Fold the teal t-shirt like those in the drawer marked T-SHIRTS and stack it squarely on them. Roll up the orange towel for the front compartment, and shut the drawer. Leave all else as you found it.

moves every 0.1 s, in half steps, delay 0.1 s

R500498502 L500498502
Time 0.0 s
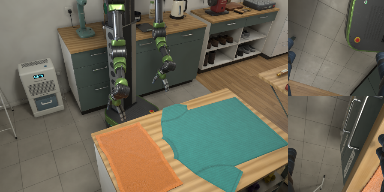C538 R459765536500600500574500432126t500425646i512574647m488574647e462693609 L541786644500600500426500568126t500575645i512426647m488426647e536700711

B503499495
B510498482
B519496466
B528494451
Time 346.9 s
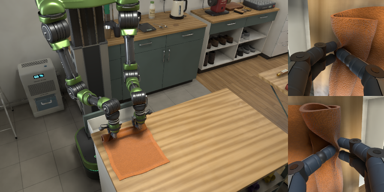C538 R458763490480589540460455580002t500491643i512511646m488510646e401724543 L494762508480590539540544420000t500509646i512493648m488493648e483724585

R506500488534500517500t500504499 L508500484534500517500
R506500488534500517500 L508502484534500517500
R506500488532500516500 L508502484532500516500
R507502486532500516500 L508504484532500516500
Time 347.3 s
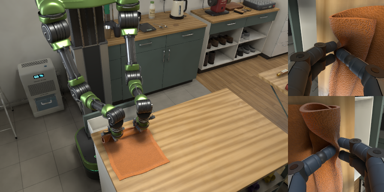C538 R459763488471577557465436569002t500491643i512511647m488510646e409718533 L495762505471577556535563431000t500509646i512493648m488493648e487718572

R507504486532500516500 L508506484532500516500
R506504485532500516500m500494498 L509508482532500516500
R504504488527500514500 L506506488527500514500
L504502493m500512495
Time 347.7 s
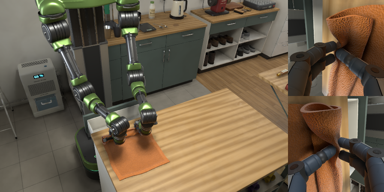C538 R460764486464562570472421555002t500491643i512511647m488510646e417710523 L496763503464562570528578444000t500509646i512493648m488493648e491710559

R500500500507500504500 L500500500507500504500
hold
hold
hold
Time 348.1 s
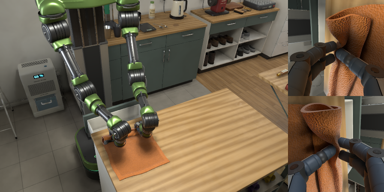C538 R460764486463557573474418551002t500491643i512511647m488510646e420706519 L497763502463557573525582449000t500509646i512493648m488493649e492705554

hold
R501498498495500497500 L501498498495500497500
R502496496491500495500t500501499i500496498m500497498 L502496496491500495500t500491496i500508496m500509496
R503494495488500494500t500497501i500500499m500501499 L503496495488500494500t500501498i500499497m500499497
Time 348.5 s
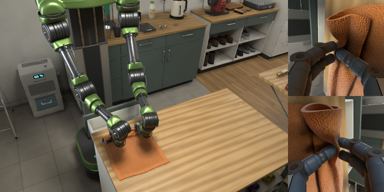C538 R460764485463558572474419552002t500491643i512511647m488510646e420707519 L497763502463559572526581447000t500509646i512493648m488493649e492705554

R505494491488500494500t500493502i500504500m500505500 L504496493488500494500t500501499i500499498m500499498
R506494488486500493500t500490502i500507500m500508500 L505496489486500493500t500510499i500490498m500490498
R508496484486500493500m500507501 L506496488486500493500t500506500i500495499m500494499
R509494482486500493500t500492500i500507500m500508500 L508494484486500493500t500512501i500488500m500488500
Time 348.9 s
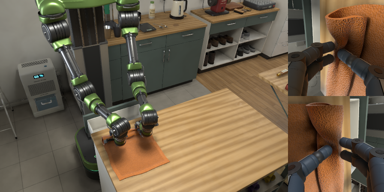C538 R461763483465565568471424558014t500483645i512515646m488515646e418708521 L498763500466565567529576442009t500514645i512488646m488488646e492707557

R509492482486500493500t500496500m500505500 L508492484486500493500t500504500i500495500m500495500
R509484482482500491500t500495500i500506500m500506500 L509486482482500491500t500508500i500491500m500491500
R510476480477500488500t500496500i500505500 L510478480477500488500t500504500i500496500m500496500
R512466477472500485500t500494500i500506500m500506500 L512466477472500485500t500507500i500493500m500493500
